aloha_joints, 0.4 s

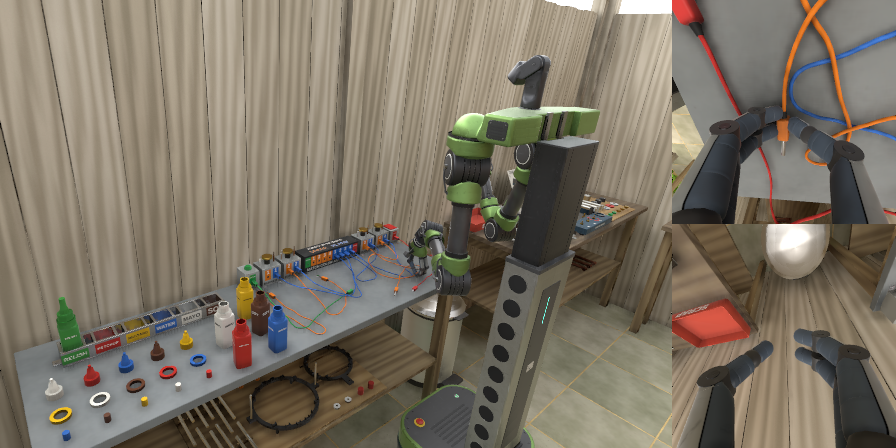R joints 24 12 131 -36 -104 -115, 483 -461 270, 43 -11 -90, 19 98 -3, 23, tips 0 -21 146, 12 19 147, -12 19 147. L joints -38 -14 117 -17 -69 -143, 366 21 17, -6 -8 -99, 100 -7 -5, 6, tips 0 12 143, 12 -10 146, -12 -12 146. Torso joints 698. Base. Camera -673 1376 902, 71 -60 -38, -63 -78 5
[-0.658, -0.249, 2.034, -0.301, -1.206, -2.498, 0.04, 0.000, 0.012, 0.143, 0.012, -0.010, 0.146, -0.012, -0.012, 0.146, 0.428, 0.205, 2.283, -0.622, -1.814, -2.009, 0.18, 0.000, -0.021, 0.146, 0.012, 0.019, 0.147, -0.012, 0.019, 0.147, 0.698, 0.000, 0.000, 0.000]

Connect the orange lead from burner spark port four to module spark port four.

[-0.575, -0.274, 2.159, -0.245, -1.279, -2.608, 0.00, 0.000, -0.011, 0.131, 0.012, 0.010, 0.136, -0.012, 0.007, 0.137, 0.428, 0.205, 2.283, -0.621, -1.814, -2.009, 0.18, 0.000, -0.021, 0.146, 0.012, 0.020, 0.147, -0.012, 0.019, 0.147, 0.698, 0.000, 0.000, 0.000]
